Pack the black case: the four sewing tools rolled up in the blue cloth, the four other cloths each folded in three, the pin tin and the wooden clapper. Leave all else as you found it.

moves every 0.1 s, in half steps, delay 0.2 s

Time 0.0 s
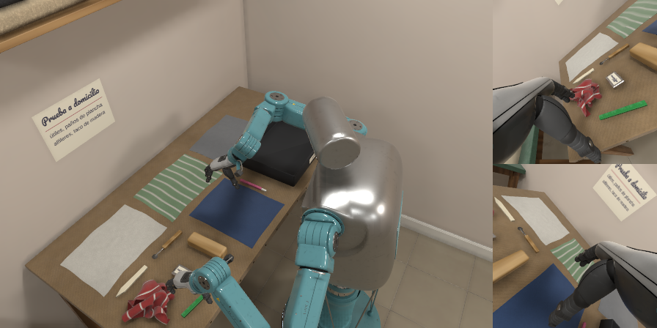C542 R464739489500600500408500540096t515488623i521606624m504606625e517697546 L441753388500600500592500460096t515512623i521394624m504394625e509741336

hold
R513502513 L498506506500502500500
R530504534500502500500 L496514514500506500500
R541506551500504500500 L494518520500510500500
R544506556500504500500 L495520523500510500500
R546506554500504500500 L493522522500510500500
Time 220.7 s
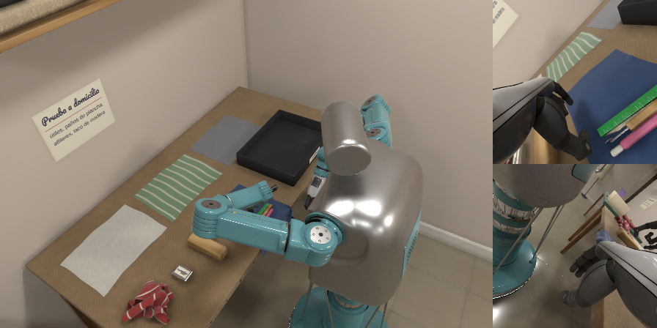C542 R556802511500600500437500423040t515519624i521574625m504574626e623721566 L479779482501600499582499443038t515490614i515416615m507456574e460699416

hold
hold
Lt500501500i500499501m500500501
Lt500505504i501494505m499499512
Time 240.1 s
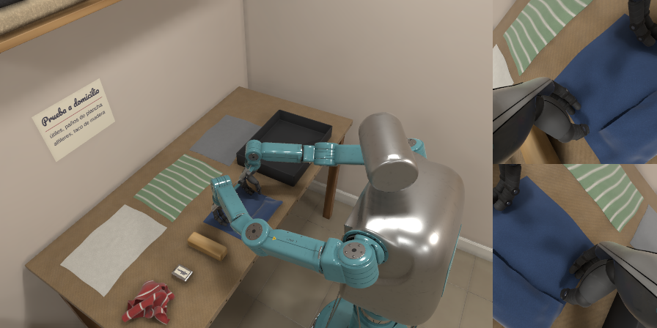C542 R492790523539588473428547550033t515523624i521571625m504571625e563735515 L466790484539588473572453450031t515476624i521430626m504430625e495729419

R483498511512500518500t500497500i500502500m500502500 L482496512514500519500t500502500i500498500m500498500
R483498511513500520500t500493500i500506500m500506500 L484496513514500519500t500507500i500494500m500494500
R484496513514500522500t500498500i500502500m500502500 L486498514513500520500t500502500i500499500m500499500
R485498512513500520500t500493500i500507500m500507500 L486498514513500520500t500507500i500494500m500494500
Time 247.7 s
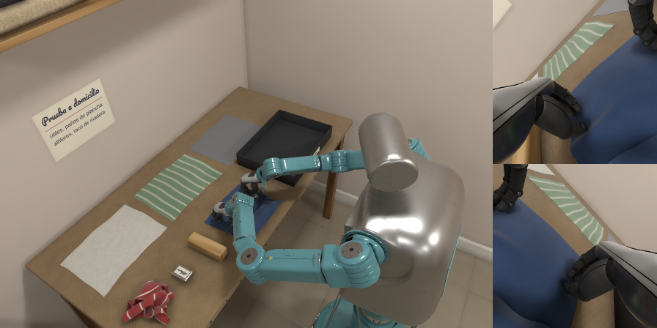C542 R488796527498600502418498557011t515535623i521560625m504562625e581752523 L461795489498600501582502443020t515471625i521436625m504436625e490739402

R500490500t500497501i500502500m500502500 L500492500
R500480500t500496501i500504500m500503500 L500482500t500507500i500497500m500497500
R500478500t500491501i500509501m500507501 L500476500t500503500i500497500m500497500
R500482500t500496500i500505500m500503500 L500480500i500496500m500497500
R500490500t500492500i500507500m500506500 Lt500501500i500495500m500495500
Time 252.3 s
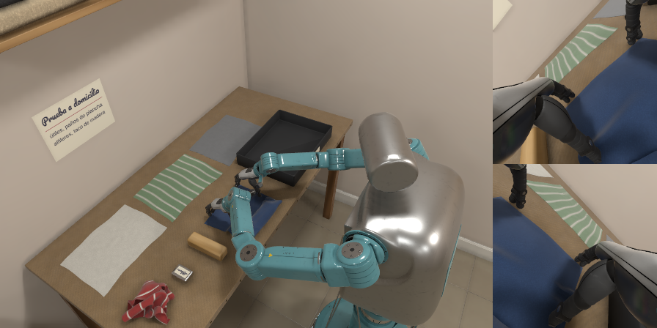C542 R485791528499600500418499557096t515488623i522605624m504606625e579749523 L459791491500600500582500443096t515512623i522394624m504394625e490737404

R500514500 L500514500
R500518500 L502516501
R500516500 L502516501
R500512500 L500512500
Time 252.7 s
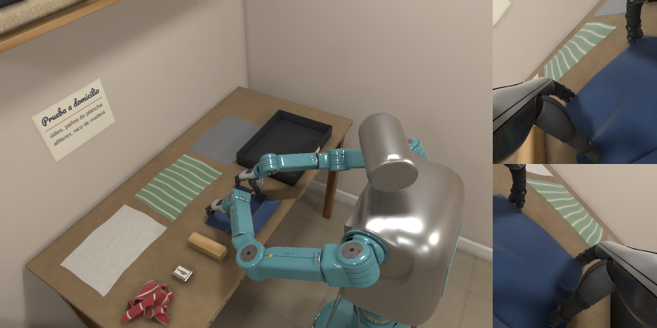C542 R485793528499600500418499557096t515488623i522605624m504606625e579750523 L459793491500600500582500443096t515512623i522394624m504394625e490737404

L500506500
R500502500
hold
hold
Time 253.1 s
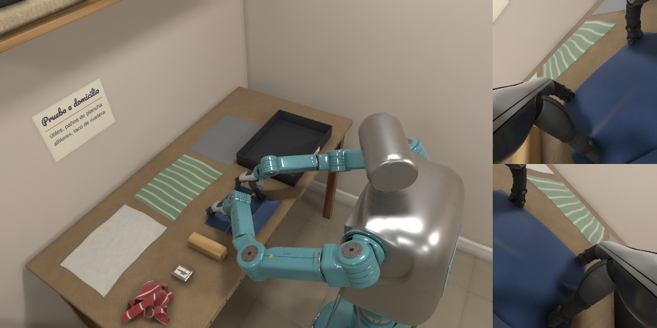C542 R485795528499600500418499557096t515488623i522605624m504606625e579751522 L459795491500600500582500443096t515512623i522394624m504394625e491739404

Rt500501501i500499501m500499500 Lt500499501i500502501m500501500
hold
Rt500502501i500498501m500497500 Lt500498501i500503501m500503500
R501500498t500502501 L501500498
Rt500503501i500498501 Lt500497501i500502501m500502500
Rt500504501i499496501 Lm500502500
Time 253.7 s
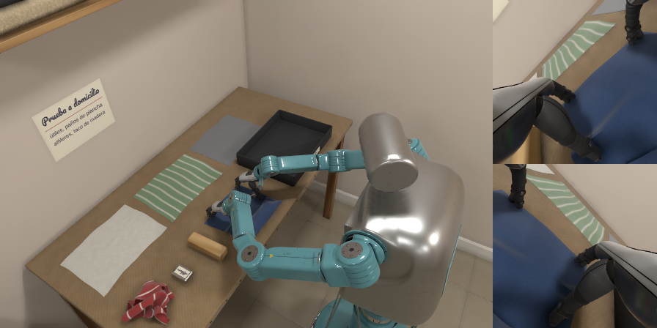C542 R485795528499600500418499557096t515490623i522604625m504604625e579751522 L459795491500600500582500443096t516510623i521397625m504396625e491739404

Rt500508502i499493501m500498500 Li500498500m501500500
Rt500501500i500501500m501500500 Lt500498501i500499500
R503500499t500504501i501500500m500498500 L501500498t500494501i500503500m500501500
Rt500499499i500500499m500498500 Lt500497500i500501500m500503500
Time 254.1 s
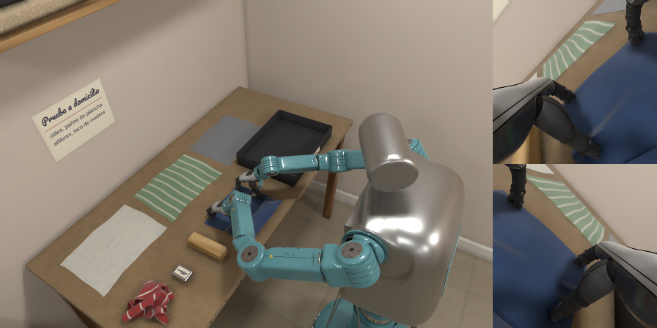C542 R486795528499600500418499557089t515496625i521598626m504602625e579751522 L459795490500600500582500443095t516508624i522397625m504397625e491739404

Rt499500500i500499500m500499500 Lt499500500m500501500
Rt500504501i499500500m500499500 Lt500495501i500503501m500502500
Rt500511502i500497500m500497500 Lt500501500i500502500m500502500
Rt500511501i500497500m500496500 Lt500501500i500502500m500501500
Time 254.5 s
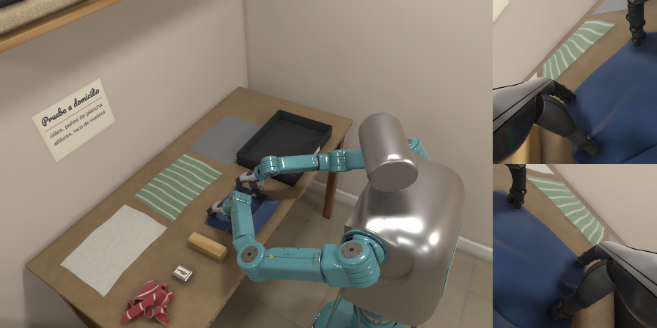C542 R486795528499600500418499557087t515496625i521595627m504601625e579751522 L459795490500600500582500443091t515505625i521399625m504399625e491739404

Rt500508501 Lt500496501i500504501m500503500
Ri500501499 Lt500501500i500499500m499500500
Rt500503500i500502499m500499500 L503500499t500499500i500501500m500501500
Ri500502499 Lt500495501i500504500m500502500
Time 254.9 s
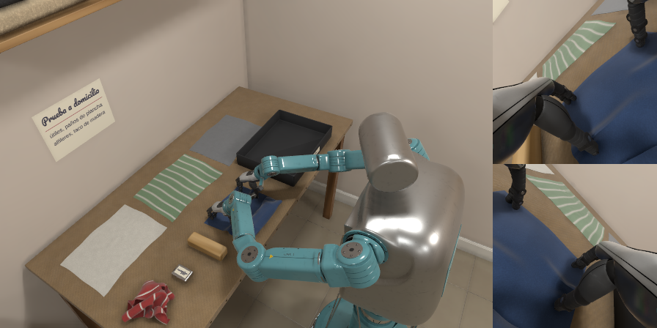C542 R486795528499600500418499557071t515507627i520589628m504597625e579751522 L459795490500600500582500443085t515502626i521403626m504402625e491739404

L500502500t500490501i499507501m500504500
Ri500503499 Lt500490501
Rt500501500i500503499m500499501 Lt500506498i500495499m500500499
Ri500503498m500499500 Lt500505499i500498499m500501500
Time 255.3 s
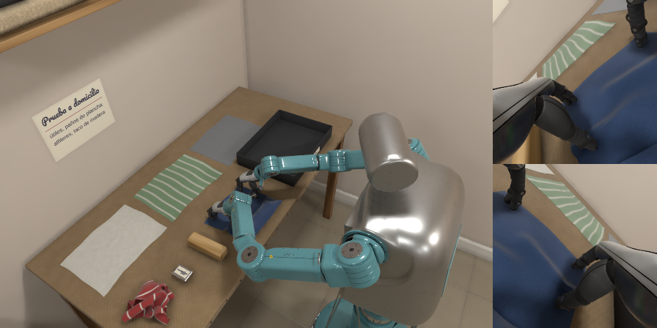C542 R486795528499600500418499557068t515509627i520587629m504597625e579751522 L459795490500600500582500443076t515497627i521408627m504404625e491739404

Lt500499500i500503500m500504500
Lt500503499i500498499m500498500
Rt500502499i500500499m500498500 Lt500506499m500498500
Rt500503499i500499500 L500500500t500505499i500497499m500501500
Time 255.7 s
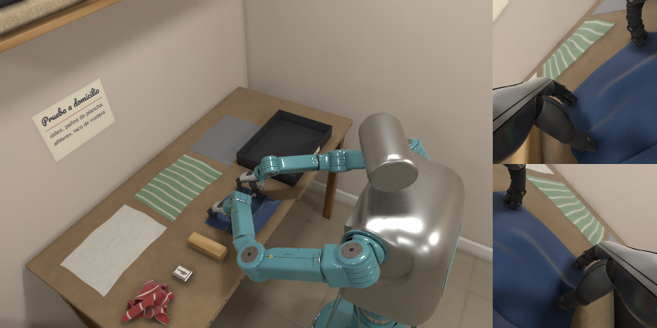C542 R486795528499600500418499557068t515509627i520589627m504596626e579751522 L459796490500600500582500443077t515499626i521408626m504407625e491739404

R501500498t500504499i500498500m500497500 Lt500496500i500503500m500505500
R501500498t500491499i501505499m500499500 L501500498t500489501i500507501m500506500
Rt500487499m500501500 Lt500487501i500508501m500506500
Rt500489499m500501500 Lt500502499i500498500m500497500
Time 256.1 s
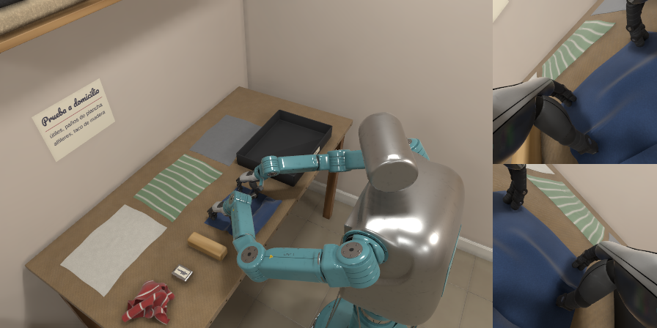C542 R486795528499600500418499557064t515512626i520588627m504593626e579751522 L459796490500600500582500443078t515501625i521406625m504408625e491739404

Ri500502499m500499500 L500500500t500507498i500497499m500497500
Rt500500499i499500500m500499500 Lt500505499
R501500498t500506501i500497501m500498500 Lm500499500
Rt500501500i500498500m500499500 Lt500499500
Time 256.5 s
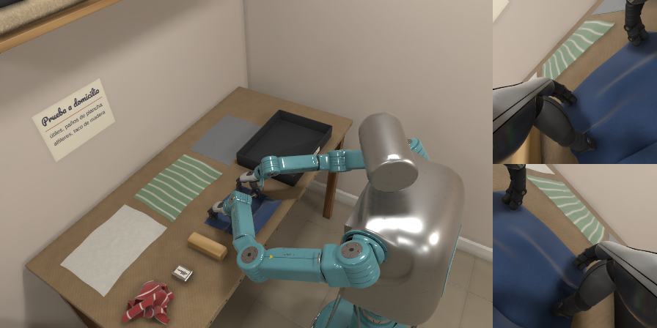C542 R486795528499600500418499557079t515500625i521594625m504593626e580751522 L460796490500600500582500443077t515500624i521408626m504408625e491739403

Ri500500499
Rt500497499i500503499 Li500501500m500501500
Rt500499500i501500500 Lt500497500i500503500
Rt500505501i500496501m500498500 L501500498t500499500i500501500
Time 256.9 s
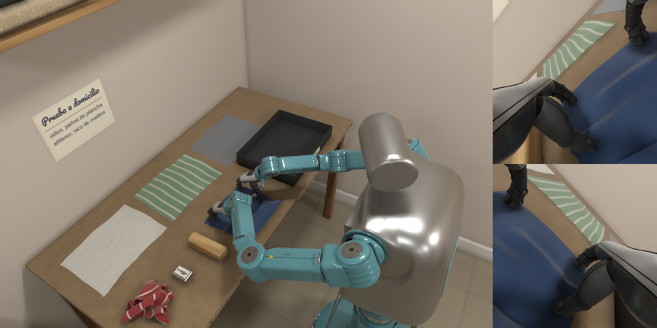C542 R486795527499600500418499557076t515501625i521592625m504592626e580751522 L460795490500600500582500443077t515499624i521408625m504407625e491739403

R502500501t500503500i500496500 Lt500497500i500502500m500501500
Rt500502500i500498500m500499500 L501500498t500492500i500506500m500503500
R501500498t500506500i500496500m500498500 Lt500499500i500501500m500502500
Rt500499500i500499500m500499500
Rt500504500i500497500m500498500
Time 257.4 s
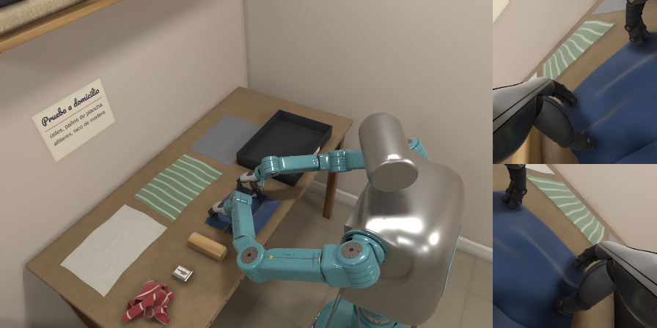C542 R486795528499600500418499557071t515504625i521589625m504591626e580751522 L460795490500600500582500443070t515495624i521411625m504409625e491739403

Rt500497500i500501500m500500499 Lt500499500i500501500m500502500
Rt500502500i500498500m500499500 Lt500499500i500501500
Rt500500499i500499500m500498500 Lt500498500i500502500m500503500
Rt500501500m500499500 L501500498t500496500i500503500m500501500
R503500499t500506500i500495500m500496500 Lt500499500i500501500
Rt500500499i500501500m500499500 Lt500499500
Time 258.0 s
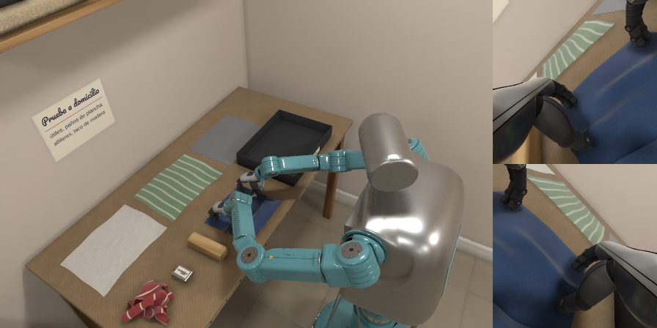C542 R487795527499600500418499557065t515507625i521586626m504588625e580751522 L460795490500600500582500443067t515494624i521412625m504413625e491739403

Rt500499500i500502500
Rt500499500i500501500m500499500 Li500501500m500501500
Lt500498500i500502500
Rt500501500i500500499m500499500 L502500501t500493500i500505500m500502500
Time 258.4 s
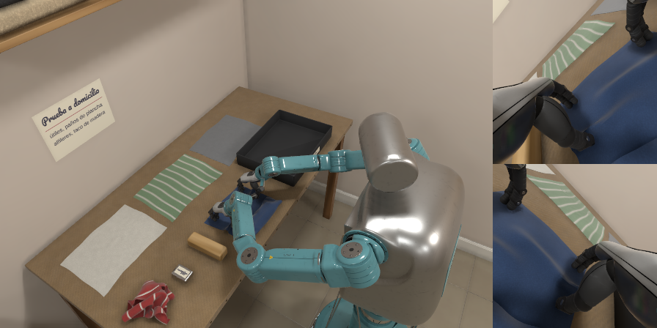C542 R487795527499600500418499557064t515508624i521586626m504586625e580751522 L460795490500600500582500443065t515493624i521413625m504413625e491739403

Rt500501500i500499500 Lt500498500i500501500m500501500
Rt500506500i500497500m500498500 Lt500494500i500504500m500503500
Rt500502500m500497500 L501500498t499500500i500501500m500503500
R501500498t500502500m500499500 Lt500498500i500502500m500501500
Rt500507500i500494500m500497500 Lt500501500i501500500m500502500
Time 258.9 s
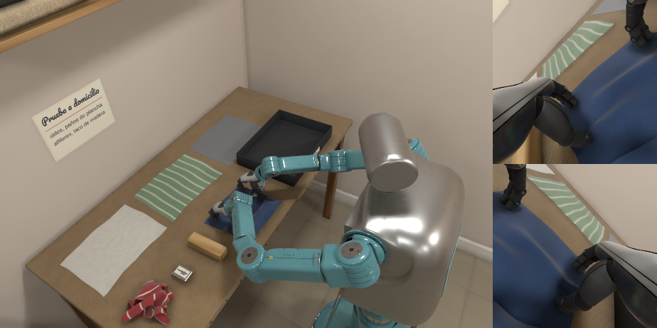C542 R487795527499600500418499557060t515510625i521584625m504585625e580751522 L460795490500600500582500443058t515489624i521417625m504415625e491739403

Rt500500499i500499500m500499500 Lt500501500
Rt500498500i500501500
hold
hold
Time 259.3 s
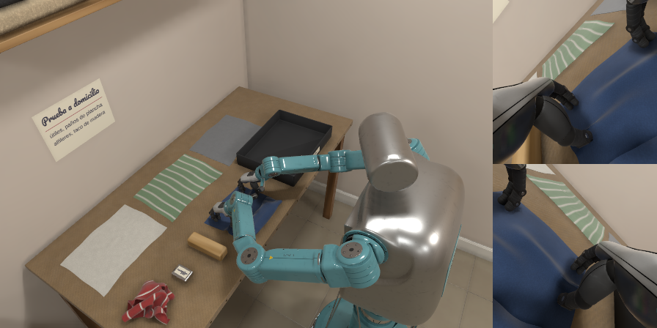C542 R487795527499600500418499557051t515515624i521580625m504582625e580752522 L460795489500600500582500443055t515488624i521418625m504417625e491739403

hold
Ri500501500 Lt500501500
R500492500t500499500m500501500 L500492500t500502500i500499500m500499500
R500486500t500498500i500502500m500502500 L500486500i500498500m500498500
R500484500 L500484500t500502500
R500486500t500498500i500503500m500503500 L500488500t500502500i499497500m500498500
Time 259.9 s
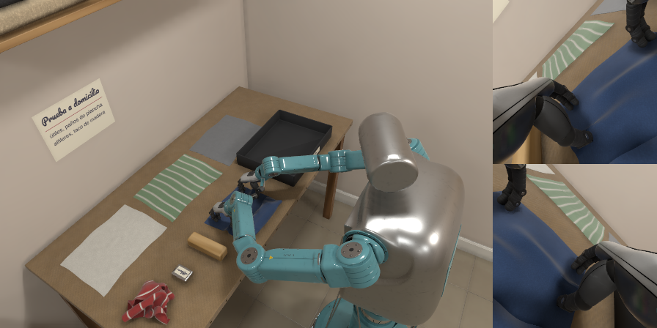C542 R487795527499600500418499557057t515511625i521583625m504583625e580751523 L460795489500600500582500443056t515489624i522418625m504418625e490739403

R499492502t500497500i500503500 L499492502t500503500i499497500m500497500
R496498502m500502500 Li500498500
R495500504t500496500i500503500m500503500 L495500504t500504500i500497500m500496500
R492500504502500501500 L491500506501500503500m500498500
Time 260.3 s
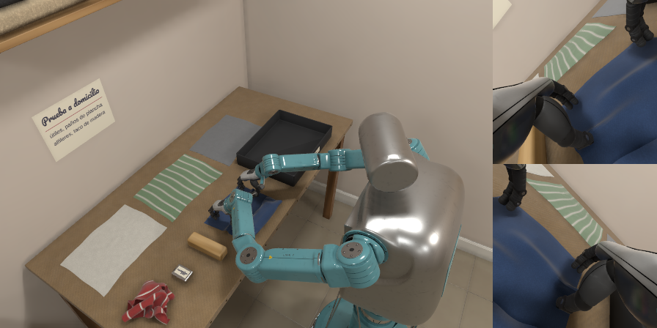C542 R487792527499600500418499557062t515508625i521586625m504586625e580751523 L460792490500600500582500443061t515491624i521415625m504415625e490738402

R491500506t500496500i500504500m500504500 L488500507t500504500i500496500m500496500
R491500506 L491502506m500498500
R489500505t500496500i500504500m500504500 L491502506t500504500i500496500m500496500
R492502504 L493500507502500501500
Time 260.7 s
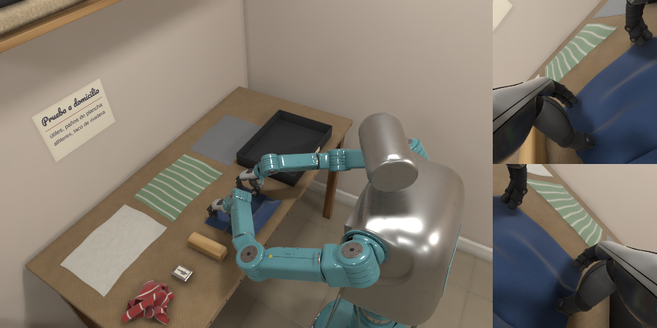C542 R486792528499600501418499557069t515505625i521589625m504589625e579750523 L459792491499600500582501443069t515495624i521411625m504411625e490738404

R495502504t500496500i500504500m500504500 L492500504t500505500i500496500m500495500
R496502502502500501500m500503500 L496502502i500497500
R497506501 L499506502
R500508500 L499508502
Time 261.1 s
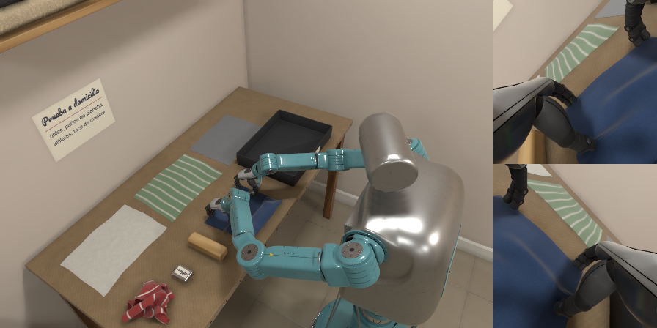C542 R484792529499600501418499557078t515500625i521593625m504593625e578749522 L457793492498600501582502443077t515499624i521407625m504407625e491738405

R500512500 L500512500
R500514500 L500514500
R500514500 L500514500
R500510500 L500510500
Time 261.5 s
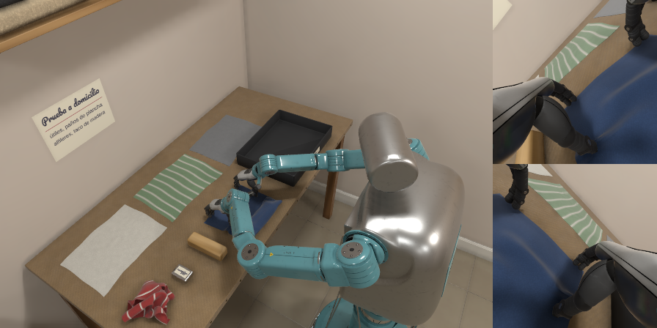C542 R484794529499600502418498557081t515499625i521595625m504595625e578750521 L457794492498600501582502443082t515502624i521405625m504405625e491738406

R500506500 L500506500
Lt501500500
Rt501500500
hold
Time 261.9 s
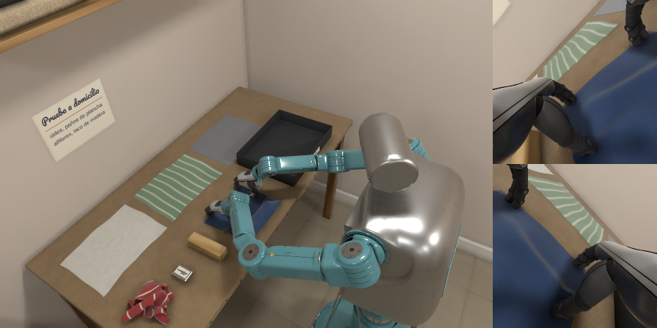C542 R484796529499600502418498557082t515498624i521595625m504595625e578750521 L457796492498600501582502443082t514502624i521405625m504405625e492739406

Lt501499500
hold
Rt501501500i500499500m500499500 Lt501498500i500501500m500501500
Rt501504500i500498500 Lt501495501i500503500m500502500
Rt501509501i500494501m500497500 L501504498t501490501i500506501m500504500
Rt501514501i499491501m500495500 Lt501486501i500508501m500505500
R500504500t501512501i500494500 Lt501489501i500505500m500503500
Rt501507501i500499500 Lt500502500i500496499m500499500
